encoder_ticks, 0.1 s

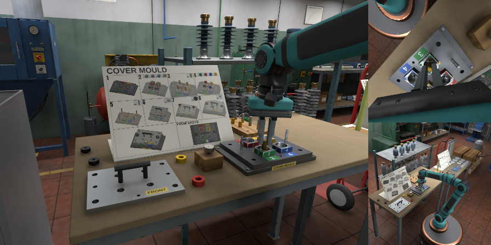R joints 21 -20 125 0 75 25, 418 -135 74, 0 0 -100, 71 70 0, 12. Base. Camera 81 434 315, 75 -60 -30, -62 -78 1
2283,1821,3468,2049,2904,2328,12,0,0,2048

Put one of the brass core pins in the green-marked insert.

2284,1822,3474,2049,2896,2326,0,0,0,2048
